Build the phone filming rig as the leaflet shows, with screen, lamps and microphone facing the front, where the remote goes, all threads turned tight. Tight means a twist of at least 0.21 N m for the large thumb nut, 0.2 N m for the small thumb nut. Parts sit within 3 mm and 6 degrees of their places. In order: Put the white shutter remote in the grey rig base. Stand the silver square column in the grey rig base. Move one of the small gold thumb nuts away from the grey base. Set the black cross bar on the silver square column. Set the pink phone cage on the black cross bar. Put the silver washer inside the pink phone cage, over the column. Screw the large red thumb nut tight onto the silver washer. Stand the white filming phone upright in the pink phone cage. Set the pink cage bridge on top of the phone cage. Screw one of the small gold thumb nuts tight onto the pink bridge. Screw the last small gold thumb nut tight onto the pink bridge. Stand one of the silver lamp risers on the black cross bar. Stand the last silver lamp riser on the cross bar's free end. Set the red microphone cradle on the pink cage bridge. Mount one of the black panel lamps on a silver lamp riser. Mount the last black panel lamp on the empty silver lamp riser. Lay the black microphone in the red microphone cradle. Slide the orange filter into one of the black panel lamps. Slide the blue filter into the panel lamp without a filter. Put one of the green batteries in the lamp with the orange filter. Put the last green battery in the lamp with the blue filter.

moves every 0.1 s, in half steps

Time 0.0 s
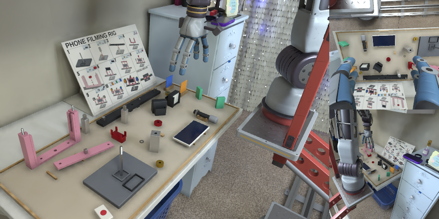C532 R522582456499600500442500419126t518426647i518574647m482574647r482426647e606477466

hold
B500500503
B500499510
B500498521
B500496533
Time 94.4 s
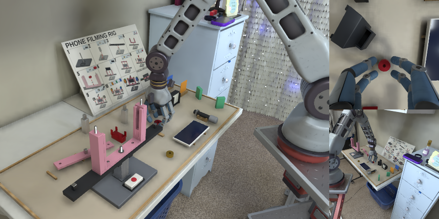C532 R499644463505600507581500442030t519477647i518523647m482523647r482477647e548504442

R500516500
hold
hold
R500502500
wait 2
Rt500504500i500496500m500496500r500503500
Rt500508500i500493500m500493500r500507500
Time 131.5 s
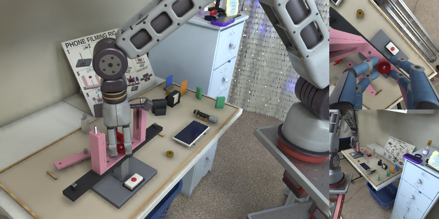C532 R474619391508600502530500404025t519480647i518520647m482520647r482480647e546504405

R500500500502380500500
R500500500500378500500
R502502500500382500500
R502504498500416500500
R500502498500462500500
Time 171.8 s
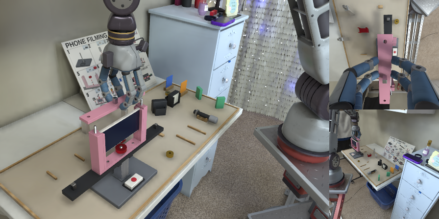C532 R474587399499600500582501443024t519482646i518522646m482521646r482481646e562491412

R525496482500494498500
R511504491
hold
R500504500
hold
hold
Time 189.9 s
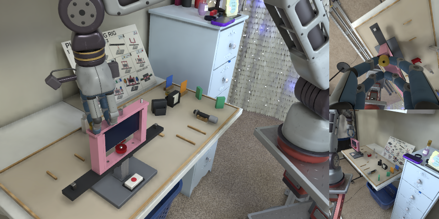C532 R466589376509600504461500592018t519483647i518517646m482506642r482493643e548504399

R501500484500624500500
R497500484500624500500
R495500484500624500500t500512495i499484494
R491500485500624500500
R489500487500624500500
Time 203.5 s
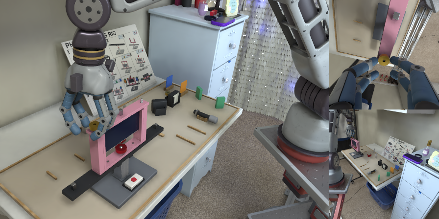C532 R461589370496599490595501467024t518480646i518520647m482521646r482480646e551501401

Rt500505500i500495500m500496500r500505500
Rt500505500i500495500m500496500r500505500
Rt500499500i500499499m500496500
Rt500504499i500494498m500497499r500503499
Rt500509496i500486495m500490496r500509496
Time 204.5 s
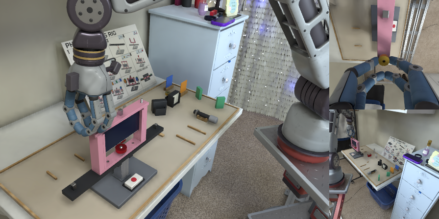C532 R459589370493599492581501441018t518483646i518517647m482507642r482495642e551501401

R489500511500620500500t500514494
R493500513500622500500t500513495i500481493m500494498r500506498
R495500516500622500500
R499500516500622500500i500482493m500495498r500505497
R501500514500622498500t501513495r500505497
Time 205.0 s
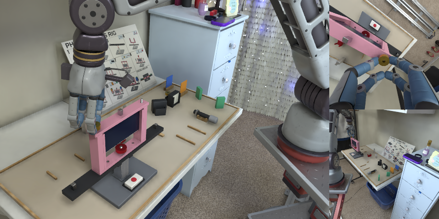C532 R458589374489599501488500401018t518483647i518517647m482507643r482495643e552501400

R505500514500622500500t501512496i500483494m500496498r500504498
R509500513500622500500i500484494
R511500511500624500500m500497499r500503499
R513500507500624498500t500512496i500485495
R516500505500622500500t500511496i500486495m500498499r500503499
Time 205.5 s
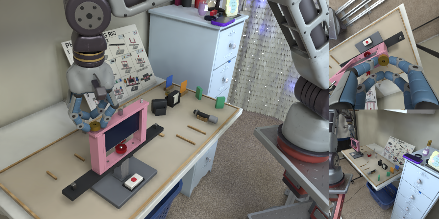C532 R460589378496599510408500462019t518482647i518517647m482507643r482494643e550502399

R516500501500622500500i500487495r500502499
R516500497500622500500t501511496m500499499r500501499
R517500493500624500500i500488496m500499500
R515500491500624500500t501510496r500501500
R513500487500622500500
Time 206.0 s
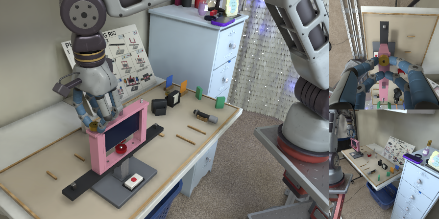C532 R464589378505599509416499554019t518483647i518517647m482508643r482494643e549503399

R509500485500622500500
R507500483498622500500
R503500482498622500500t500509497
R499500482500622500500
R495500482500622500500
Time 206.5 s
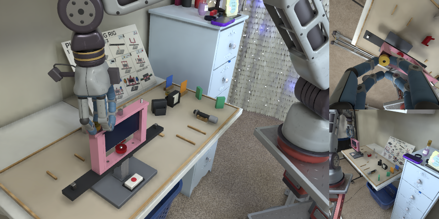C532 R466589374510599500505500600019t518483647i518518647m482508643r482494643e548504399

R493500483500624500500m500500499r500501499
R489500485500624500500
R487502487500622500500t500508497i500488495m500501500r500499500
R489500491500596502500i500487495m500499500r500501500
R494500496500552502500t500509497i500485495m500498500
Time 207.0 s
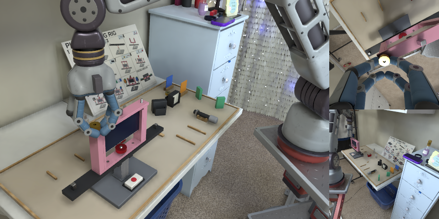C532 R464589370505600491587500549019t518483647i518518647m482509643r482493643e549503400

Rt501510496i499484494m500496499r500503499
Rm500497499
Rt500509497i499485495m500498499
Rt500507497i500489496r500501499
Rt500502499i500496499m500499500r500501500
Rt500499500i500501500m500501500r500499500
hold
Rt500499500i500501500m500501500r500499500
Rm500501500r500498500
Rt500497500i500503500m500503500r500497500
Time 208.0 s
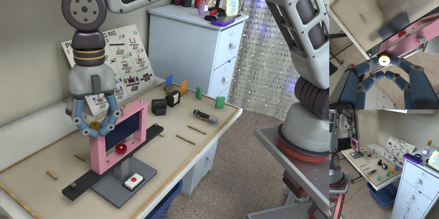C532 R464589370504600491590501543023t518481647i518520647m482508643r482492643e549503400

Rt500494500i500506500m500510502r500490502
Rt500495500i500504500m500511503r500488503
Rt500498499i500501499m500510502r500489502
Rt500500499m500506501r500493501
Rt500501500m500504501r500496501
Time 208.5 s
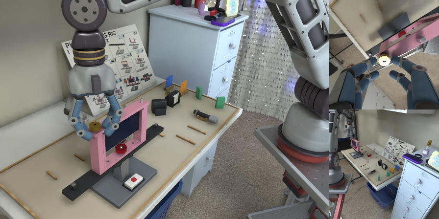C532 R464589370504600491590501543031t518476646i518524647m482521646r482479646e549503400

R500500500498492500500t500500501
R504498504500452500500
R509496509500408500500m500501500r500499500
R511496511500382500500
R509498515500378500500
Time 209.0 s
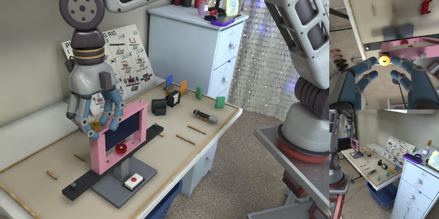C532 R465589371507600493566501575031t518476647i518524646m482523647r482477647e549503400

R505500514500378500500
R503500516500378500500
R499502516500378500500
R497500516500376500500
R493500513500376500500
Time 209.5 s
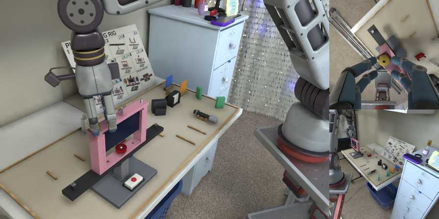C532 R466589376509600504456500590031t518476647i518524646m482523646r482476647e548504399

R489500511500378500500
R485500509500378500500
R485500507500378500500
R484500505500378500500
R484500501500378500500
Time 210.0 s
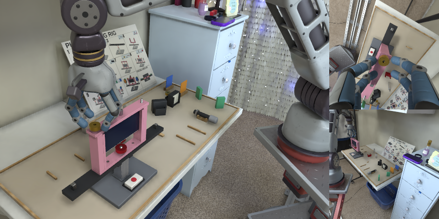C532 R462589378500599510400500505031t518476647i518524646m482523646r482476647e549503399

R484500497500378500500
R485498493500378502500
R487500491500378502500
R489500489500378500500
R493500485500376500500
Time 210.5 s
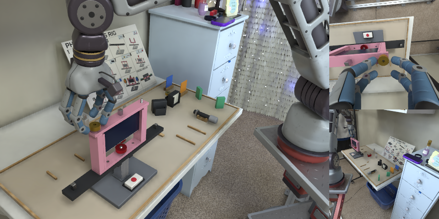C532 R458589376491599506447500415031t518476647i518524646m482523646r482476647e551501399

R495500484500376500500
R499500484500378500500
R501502484500378500500
R505500484498378500500
R509500487500378500500
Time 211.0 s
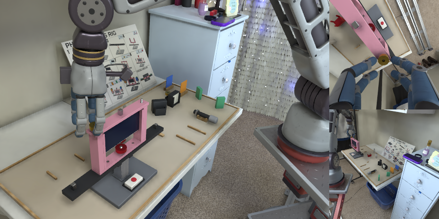C532 R458589372490599495549500413031t518476647i518524646m482523646r482476647e551501400

R513502489500378500500
R513504491500384500500
R508504495498424500500
R504502498500468500500
hold
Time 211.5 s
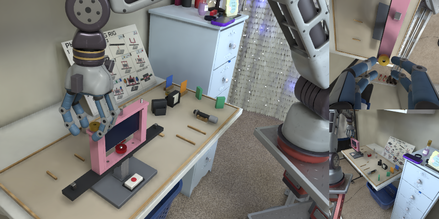C532 R461589370496599490595500470031t518476647i518524646m482523646r482476647e550502401

hold
hold
Rt500505499i500497500m500497500r500503500
Rt500506499i500495500m500495500r500505500
Rt500506500r500505500
Rt500504500i500496500m500495500r500505500
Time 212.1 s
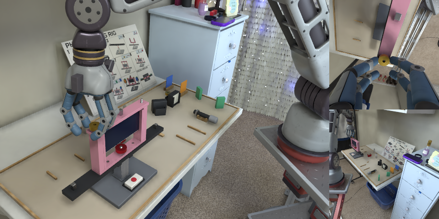C532 R461589370496599490595501470022t518482647i518520646m482519646r482481647e550502401

Rt500499500i500495500m500495500r500505500
Rt500502500i500499500m500499500r500501500
Rt500507497i500492497m500493497r500507497
Rt500513495i500485494m500487494r500514494
Rt500515494i500481492m500483493r500517493
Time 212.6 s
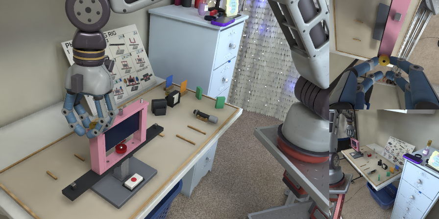C532 R461589370496599490595501470019t518483646i518518646m482508643r482493643e550502401

Rm500489495
R496500500500524500500t500515495i500480493m500492497
R492500503500570500500
R487500507500606500500i500480492
R489500511500620500500t500513494i500482492m500494497r500506497
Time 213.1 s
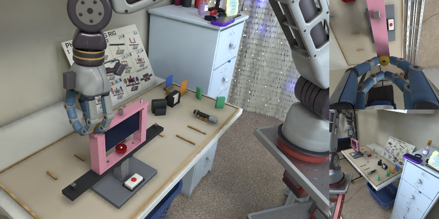C532 R459589371492599493569500428018t518483647i518517646m482506642r482494642e551501401

R491502513500622500500t500512495i500484493m500496498r500504498
R495500514500622500500t500511496i500486495m500497499r500503499
R497500514500624500500i500487495m500498499
R501500514500624500500i500486495m500497499
R505500514500624500500i500487495
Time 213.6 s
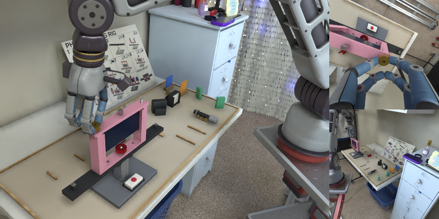C532 R458589375490599503470500405019t518483647i518517646m482507643r482494643e551501400

R507500513500624500500
R509500511500624500500t500511496i500488496m500498499r500502499
R513500509500624500500
R514500505500624500500
R516500501500624500500
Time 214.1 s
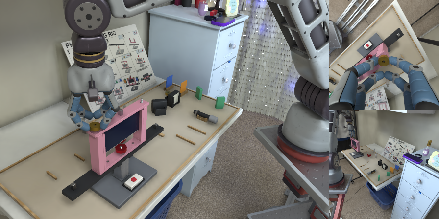C532 R461589378498599510402500480019t518482647i518517646m482507643r482493643e550502399

R516500497500622500500
R516500495500622500500
R515500491500624500500
R513500489500624500500
R509500487500624500500t501510496i499488495m500499499r500501499
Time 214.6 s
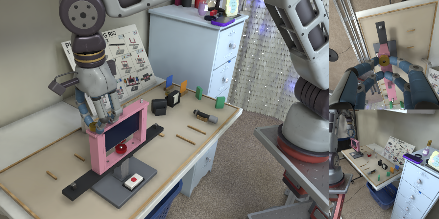C532 R465589377507599507435499576019t518483647i518518647m482507643r482493643e548504399

R507502485500624500500i499488496m500499500
R503502482500624500500i499488496r500501500
R499500482498622500500i499486495m500498499r500503499
R495500482498622500500t500510496i499485494m500497498
R493500483500624500500i499485495m500497499
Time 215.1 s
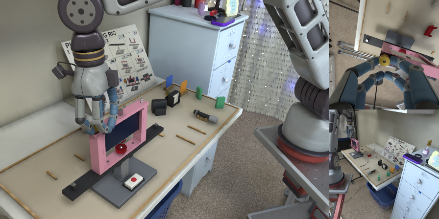C532 R466590372509599496536500593019t518484646i518518647m482507643r482493643e548504400

R489500485500624500500i499485494
R487500487500624500500i499485494m500497499
R489500491500598500500
R494500496500552500500
hold
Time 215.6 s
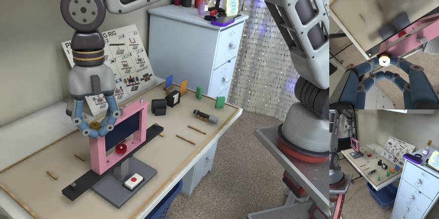C532 R464590370504599491591500542019t518484646i518518646m482507643r482493643e549503400

Ri499485495r500503499
Rt501510496i499485494
Rt501508497i499488496
Rt500503499i500496499m500499500r500501500
Rt499500500i500501500m500501500r500499500
Rt499499500
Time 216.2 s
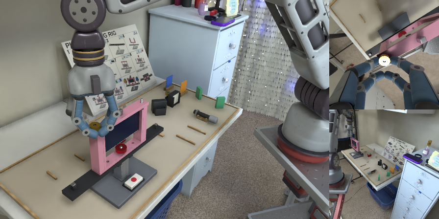C532 R464590370504599491590500543022t518482647i518520647m482508643r482492643e549503400

Rm500501500r500499500
Rt500499500i500501500m500501500r500499500
Rt500497500i500503500m500503500r500497500
Rt500494500i500506500m500510502r500490502
Ri500505500m500512503r500488503
Rt501498500i500502500m500511503r500489503
hold
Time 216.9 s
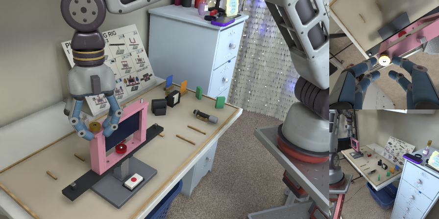C532 R464590370504599491590500543033t518476647i518525647m482519646r482481646e549503400

Ri500499500m500504501r500496501
R500500500500492500500i500498500
R506498504500450500500
R509496509500406500500
R511496513500380500500
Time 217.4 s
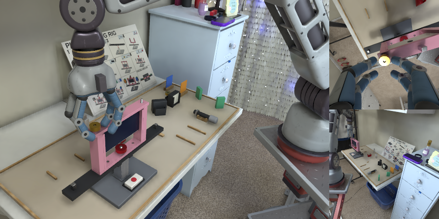C532 R465589371507600493573500569031t519477647i518524647m482523647r482477647e549503400

R509500515500374500500
R507500517500372500500
R501500516498374500500
R497500516500374500500
R495502516500374500500
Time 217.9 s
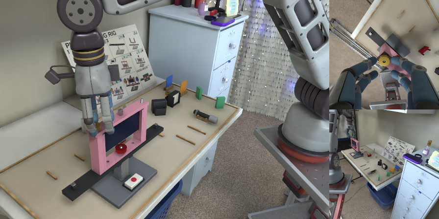C532 R466589375509600503472500596031t519477647i518523647m482523647r482477647e548504399

R493500513500374500500
R489500513500374500500
R485500509500374500500
R484500505500374500500
R484500503500374500500
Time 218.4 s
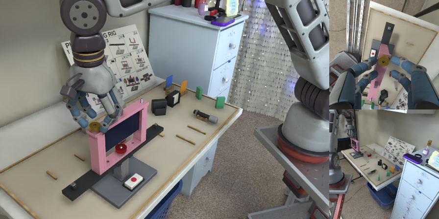C532 R463589378502599510402500519031t519477647i518523647m482523647r482477647e549503399

R484500499500374500500
R484498495500374500500
R485498491500374500500
R487502489500374500500
R489506489500382500500
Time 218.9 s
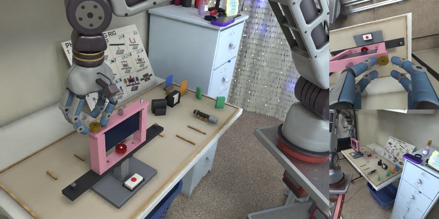C532 R459589376492599507438500421031t519477647i518523647m482523647r482477647e551502399

R495504492500422500500
hold
hold
hold
Rt500504500i500496500m500496500r500504500
Rt500506500i500495500m500495500r500505500
